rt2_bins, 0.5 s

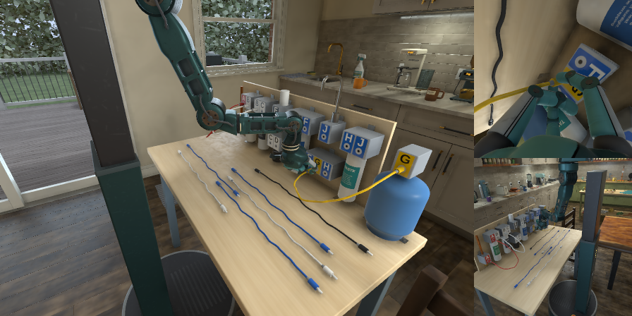R 513 -212 108, 68 -6 -73, 73 -7 68, 22, tips 0 29 107, 13 7 151, -12 7 151. Base. Camera -134 -735 579, 47 75 -46, 85 -53 0

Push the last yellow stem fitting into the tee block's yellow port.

0 139 128 127 128 128 128 243 128 128 128 128 128 128 128 128 128 128 128 128
